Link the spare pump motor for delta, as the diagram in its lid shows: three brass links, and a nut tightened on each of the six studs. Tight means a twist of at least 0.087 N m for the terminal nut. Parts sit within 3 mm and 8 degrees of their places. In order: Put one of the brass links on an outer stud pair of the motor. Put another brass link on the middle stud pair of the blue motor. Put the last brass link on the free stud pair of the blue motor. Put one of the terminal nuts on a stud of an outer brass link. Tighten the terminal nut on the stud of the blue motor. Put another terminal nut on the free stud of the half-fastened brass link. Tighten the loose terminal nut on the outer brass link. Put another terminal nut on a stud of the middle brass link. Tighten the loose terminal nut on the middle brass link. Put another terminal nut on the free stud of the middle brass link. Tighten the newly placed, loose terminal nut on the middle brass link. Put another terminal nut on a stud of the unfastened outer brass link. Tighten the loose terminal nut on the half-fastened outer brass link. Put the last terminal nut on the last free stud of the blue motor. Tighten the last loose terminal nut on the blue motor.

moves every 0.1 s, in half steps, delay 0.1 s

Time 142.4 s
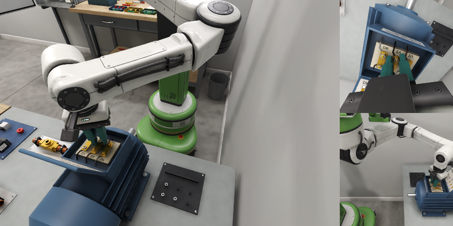C545 R451604323500600500589500545016e526541357

R500500500500382500500e496522504
R500498500500382500500
R500498502500382498500
R500500502500380500500
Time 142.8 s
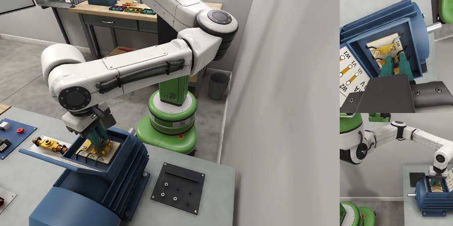C545 R451604323500600500513500599016e525547359

R500500500500382500500e492530506
R500500500500382500500
R498500500500382500500
R498500500500380500500e490532509
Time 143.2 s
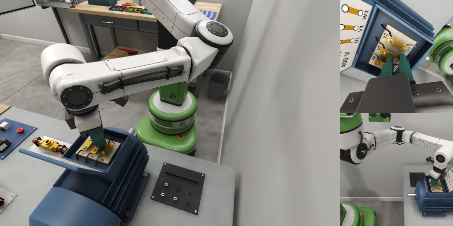C545 R451605323500600500441500580016e524554361

R500498500500380500500
R500500502500382500500
R500500502500382500500e487538511
R500500500500382500500
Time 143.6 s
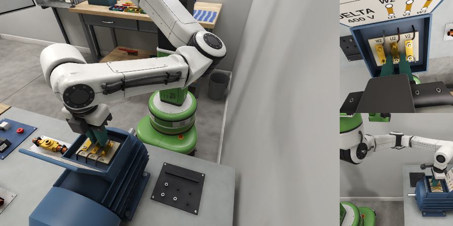C545 R451605323500600500400500506016e522562363

R500498500500382500500
R498500500500380500500e479538511
R498500500500380500500
R500500500500382500500
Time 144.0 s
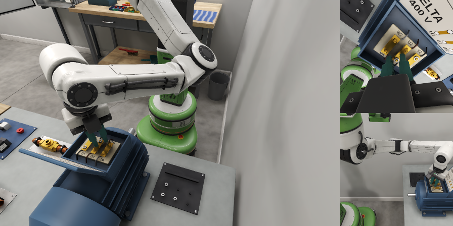C545 R451604323500600500432500427016e517570366

R500500500500382500500e475540511
R500498500500392500500e484522505
R500498500500434500500
hold
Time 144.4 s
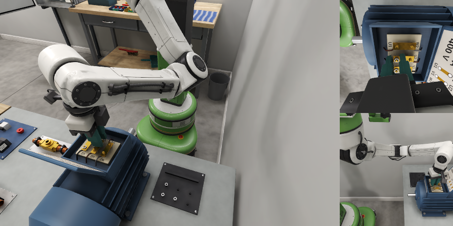C545 R451604323500600500507500400016e514576368

hold
R500500500500500500484
hold
hold
R500498500
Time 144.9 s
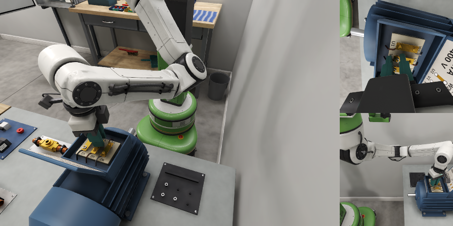C545 R451605323500600500509500400010e513576368

hold
hold
hold
R500498500500530500500e525462487
R498498500500572500500e552406467
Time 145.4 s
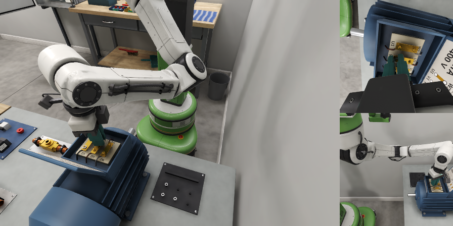C545 R451605323500600500506500400009e515574367

R500498500500600500500e560372458
R500498500500608500500e540394468
R500498500500608500500
R500498500498610500500e507458488
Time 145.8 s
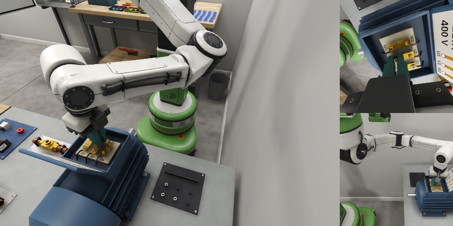C545 R451605323500600500439500421009e524554361

R500498500498610500500
R500498500500610500500
R500498500500608500500e503468490
R500498500500608500500
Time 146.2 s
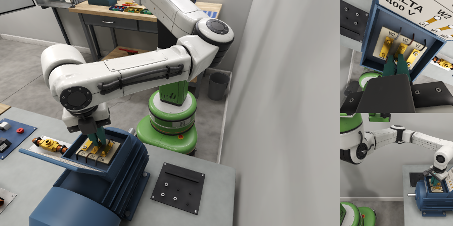C545 R451605323500600501401500489009e525547359

R500498500498610500500
R500498500498610500500e504470494
R500498500500610500500e502484496
R500498500500608500500
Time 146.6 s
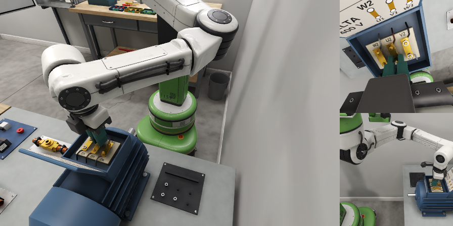C545 R451605323500600500430500571009e526542358

R500496500500608500500
R500496500500610500500
R500496500500610500500e500476494
R500496500500610500500
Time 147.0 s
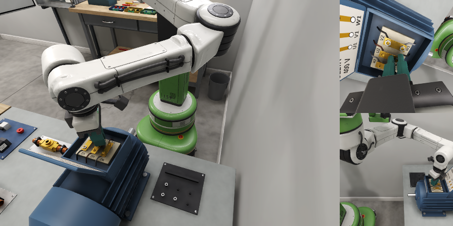C545 R451605323500600500492500600009e526539357

R500496500500608500500e500474494
R500496500500608500500
R500496502500600500500
R500496502500588500500
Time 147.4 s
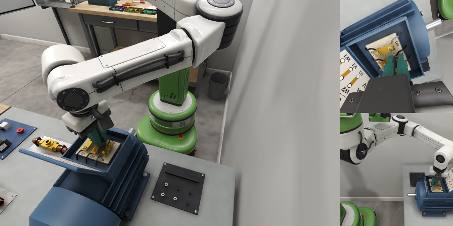C545 R451605323500600500571500570009e526535356

R500496502500574500500e502512504
R500496502500560500500
R500498502500538500500
R500498500500518500500
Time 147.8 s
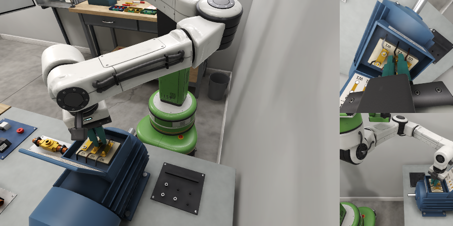C545 R451605323500600500593500536010e526536356

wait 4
R500496500
hold
hold
R502496500500500500510
R502496500500500500508
hold
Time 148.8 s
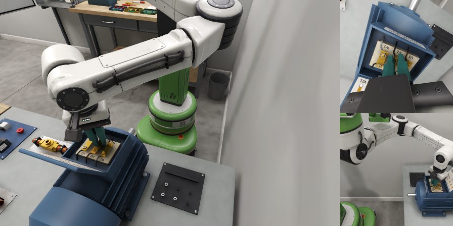C545 R451605323500600500595500532010e526536356

hold
R500498500
hold
R500496500
R500484500
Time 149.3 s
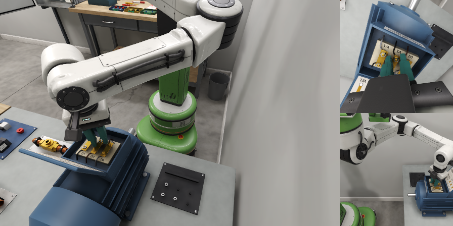C545 R451604323500600500595500532018e526536356

R506470500500496500500
R526460492500486500500e519492515
R553458483500474500500e534496530
R584474471500456500500e542496542
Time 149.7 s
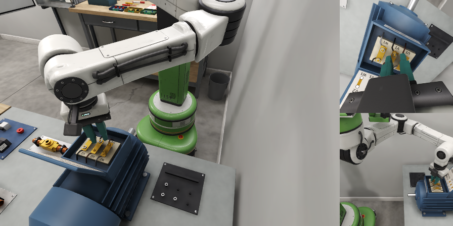C545 R455598321500600500592500538018e530534359

R606492462500438500500
R616518459500418500500e543526556
R612540461500402500500e533544552
R604564464500392500500e521550543
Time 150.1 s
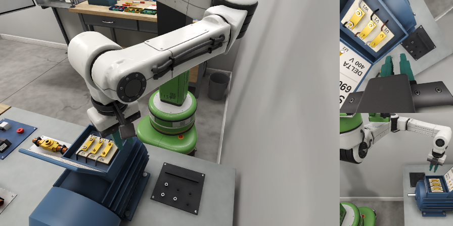C545 R477598313500600500562500579018e539539370

R594580468500386498500e510554535
R581596473500382498500e500562528
R565608476500382500500e489568523
R551616481500384500500
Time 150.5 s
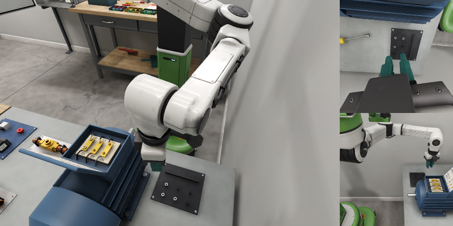C545 R496616307500600500482499598018e539551377

R539620486500388498500
R527624490498400498500
R518620493498416498500e464564506
R510606495500436498500
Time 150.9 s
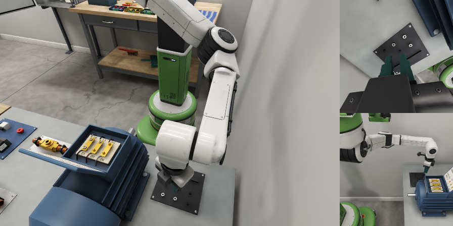C545 R504642304499600500418499557018e532567379

R504588498500456498500
R500566500498474500500
R500544500498488500500
R500526498
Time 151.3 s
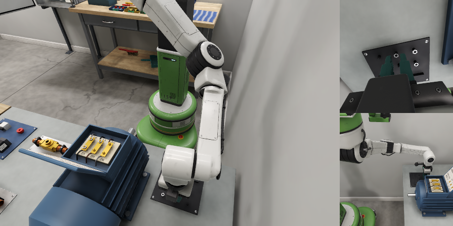C545 R505659304500600500405500531018e526574379

R498516498
R498508500
hold
hold
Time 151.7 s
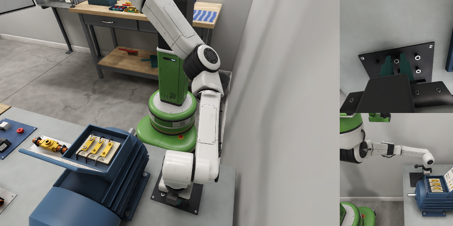C545 R505662304500600500405500530018e525575379

R500498500500500500482
hold
hold
hold
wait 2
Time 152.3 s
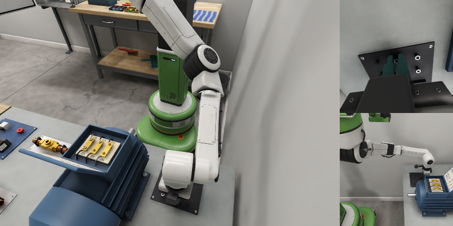C545 R505662304500600500405500530009e525575379

hold
R500490500500498500500
R500474500
R500448500500492500500
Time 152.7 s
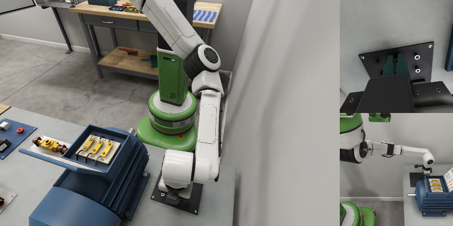C545 R505659304500600500404500529009e526574379

R498424500500484500500e528470504
R492400502500470500500e532462504
R484380505500456500500e530462502
R474372506502438500500e524466499
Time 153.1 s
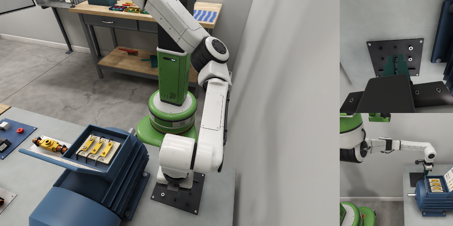C545 R503640304500600499400500509009e533567381

R464372508502424502500e514472491
R450380509500412502500e497490488
R441390511500402500500
R429402514502398500500
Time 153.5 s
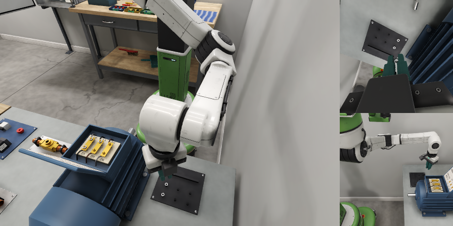C545 R494614306500600499414500449009e533564379

R417414519502398500500
R405426520500400500500e459510456
R389442523500408500500e447514451
R381458525500420502500e443508447
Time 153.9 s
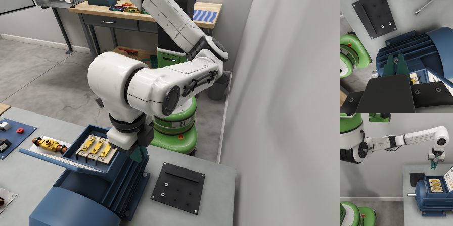C545 R474598310501600500469500405009e525566370

R381478525500434502500e453490449
R395496522500446500500e467472452
R417514517500462500500e478470463
R445526511500478502500e489476477
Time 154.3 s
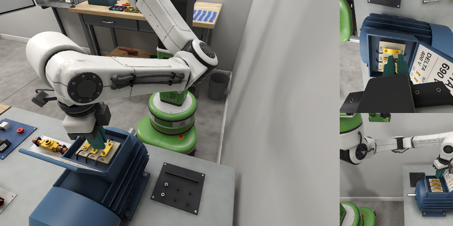C545 R451597315501600500510500401009e517562360

R472530508500490502500e502486492
R492524502e504494500
R500514500e504498502
R502504500
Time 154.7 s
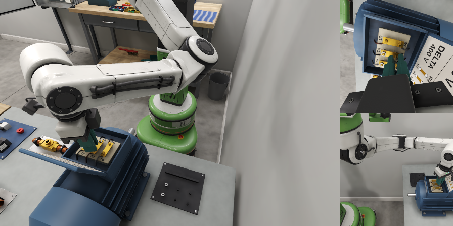C545 R449602316500600500513500401009e517560359

hold
hold
R500504500
R502508500e504490498
R502510500e508484498
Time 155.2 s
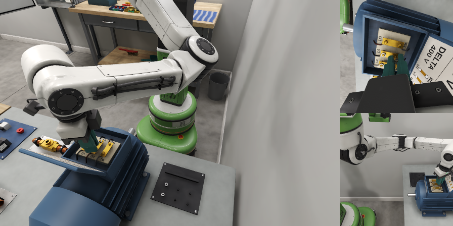C545 R449602316500600500513500401009e518560359

R502508500e508484498
R498508500e504494500
R500506500500508500500
R500502500500548500500
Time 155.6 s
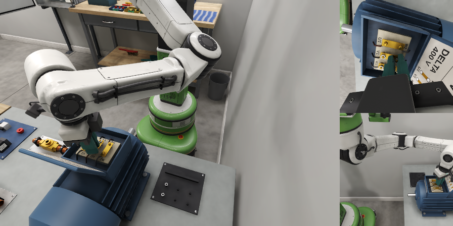C545 R449604316500600500512500401009e519558358

R500502500500592500500e508474492
R500502500500614500500
R500502500500618500500e510466491
R500502500500620500500
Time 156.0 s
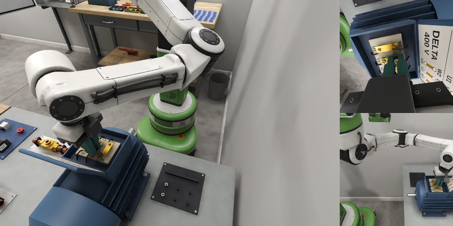C545 R449604316500600500449500414009e520552357

R500502500500620500500
R500502500500620500500e504470492
R500502500500618500500
R500500500498618498500
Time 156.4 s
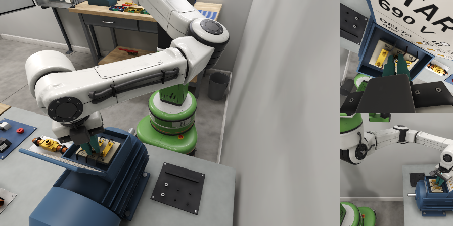C545 R449604316500600501400500494009e521546355

R500500500498620500500e502472492
R500500500500618500500
R500500500500614500500e498492496
R500500500500614500500
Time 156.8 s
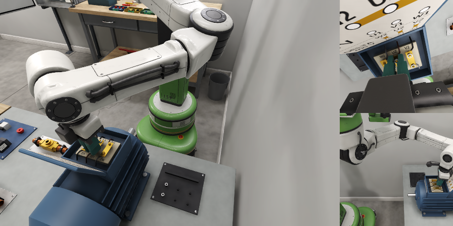C545 R449604316500600500424500564009e522542354

R500500500500618500500
R500500500500620500500e500478494
R500500500498618500500
R500500500498618500500e502478496
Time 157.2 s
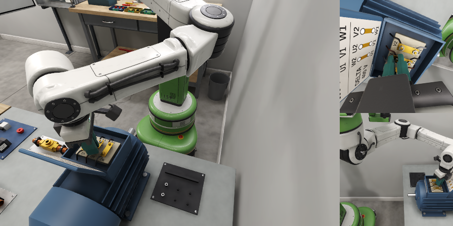C545 R449604316500600500510500600009e522538353

R500500500500618500500
R502500500500620500500
R502500500500620500500e500480496
R502500500498618500500
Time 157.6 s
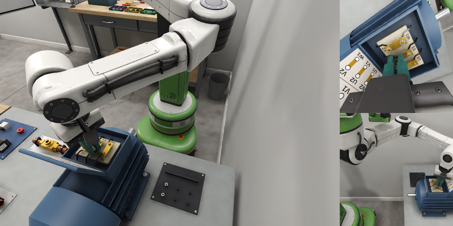C545 R449604316500600500583500556009e522535352

R502500500498618500500
R500500500500618500500
R500500500500614500500e498506500
R500500500500576500500
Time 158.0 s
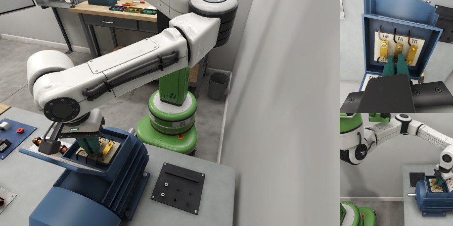C545 R449604316500600500599500484009e522533352

R502500500500530500500
hold
hold
R500500500500500500510
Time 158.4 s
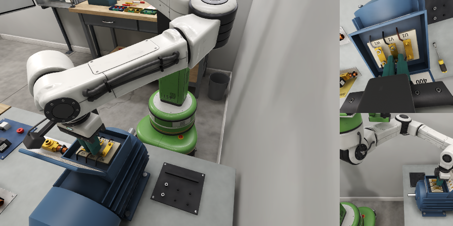C545 R449604316500600500592500462009e522534352

R500500500500500500507
hold
hold
R500500500500494500500
R500498500500456500500
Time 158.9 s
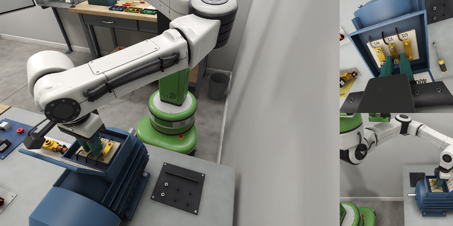C545 R449604316500600500592500462016e522534353

R500498500500410500500
R500500500500386500500
R500500500500382498500
R500498500500382498500e498516502
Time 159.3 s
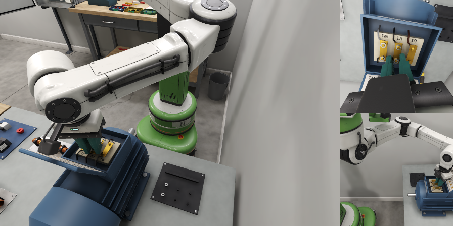C545 R449604316500600500597500525016e522538353

R500500500500382500500
R500500502500382500500
R500500502500380500500e498518504
R500498500500380500500
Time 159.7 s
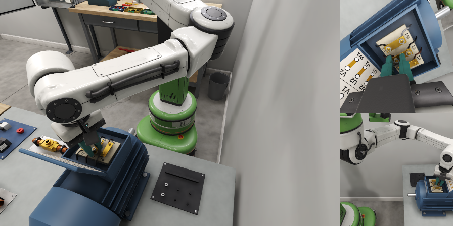C545 R449604316500600500543500590016e522543354

R500498500500382500500
R500500500500382498500
R500500502500382498500e494524504
R498500502500382500500
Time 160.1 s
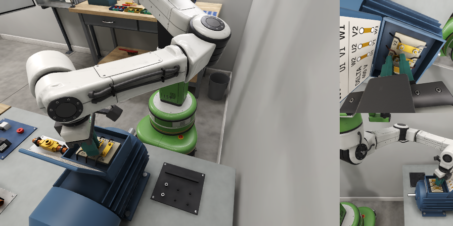C545 R449604316500600500458500591016e521548356

R498500500500380500500
R500500500500380500500e492528506
R500500500500382500500
R500498500500382500500
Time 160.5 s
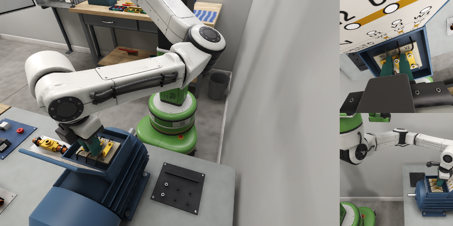C545 R449604316500600500404500526016e520555357

R498500502500382500500e488532509
R500500500500382500500
R500498500500382500500
R500500500500380500500e484534509
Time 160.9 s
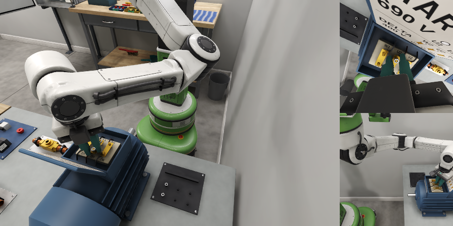C545 R449604316500600500417500443016e517562360

R498500500500380498500
R500500500500382498500
R500500500500388500500e481536511
R500500502500426500500
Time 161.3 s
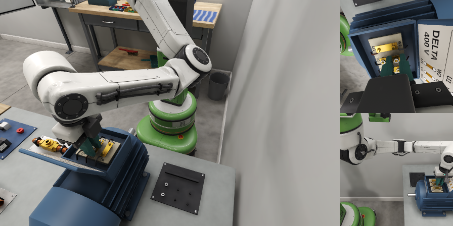C545 R449604316500600500490500401016e513570362

R500498500500470500500
hold
hold
R500500500500500500484
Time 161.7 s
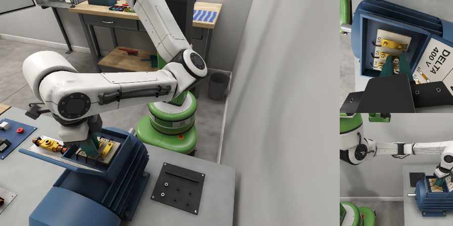C545 R449604315500600500513500401016e512571362

hold
hold
hold
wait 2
R500500500498506500500
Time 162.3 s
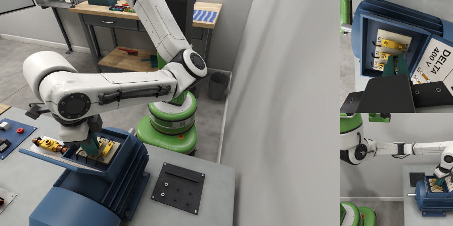C545 R449604316500600501513501401009e512571362

R500498500498544500500e531442482
R500500500500590500500e548394467
R500500500500612500500e539406474
R500500500500618498500
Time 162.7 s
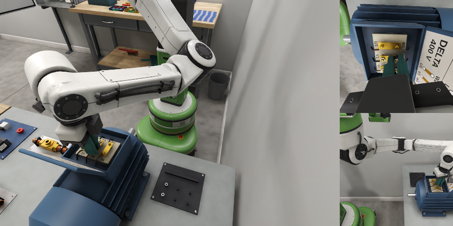C545 R449604316500600500471500404009e519556358

R500500500500620500500e509462489
R500500500500620500500
R500500500500620500500
R500500500500618500500e506470492
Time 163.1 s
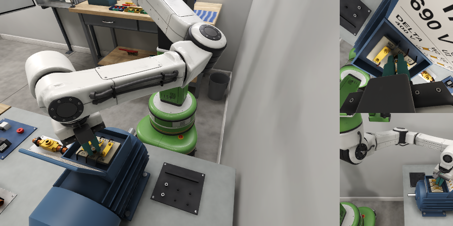C545 R449604316500600500404500471009e521550356

R500498500500618500500
R500498500500618500500e506472494
R500498500500620500500
R500498500500620500500
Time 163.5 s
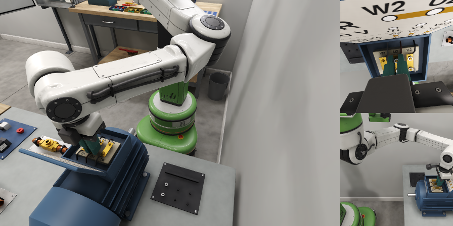C545 R449604316500600500411500545009e521544355

R500498500500616500500
R500498500500614500500
R500498500500616500500
R500498500500618500500
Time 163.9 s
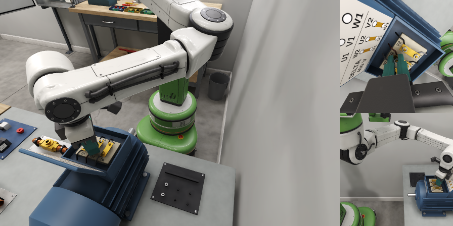C545 R449604316500600500476500597009e522541354

R500498500500618500500e504474496
R500498500500618500500
R500498500500618500500
R500498500500618500500e500482496
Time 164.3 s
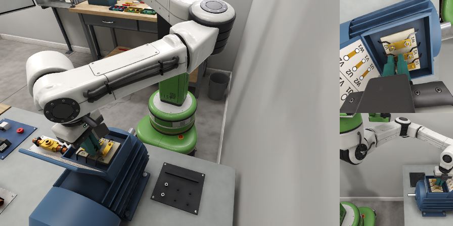C545 R449604316500600500567500574009e522537353

R500498500500620500500
R500498500500620500500
R500498500500618500500
R500498500500614500500
